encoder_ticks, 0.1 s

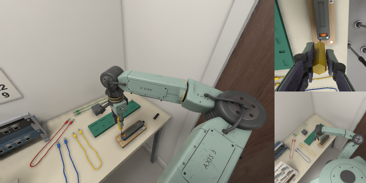R joints 75 110 -72 125 -64 92 -55, 584 -43 156, 1 0 -100, -95 -32 0, 20. Torso joints 619. Base. Camera 240 -27 566, 79 -25 -57, -30 -95 0
2899,3298,1230,3470,1322,3100,1426,20,619,0,0,2048

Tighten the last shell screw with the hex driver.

2899,3301,1226,3471,1323,3097,1747,0,619,0,0,2048
